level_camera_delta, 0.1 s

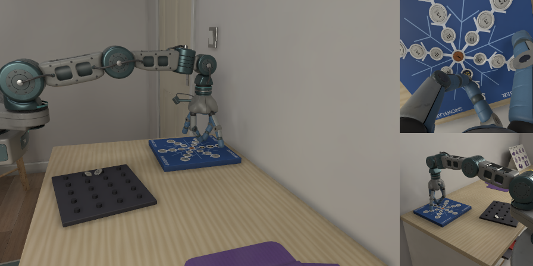R 19 342 1062, 1 100 0, 74 0 67, 0, tips 0 -7 157, 100 0 155, 0 10 157, -98 0 156. Base. Camera 403, 1 29 96, 100 -3 0

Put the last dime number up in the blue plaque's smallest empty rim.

R500502499500500500500t500504498i506500496m500495497r492500496 B500500500
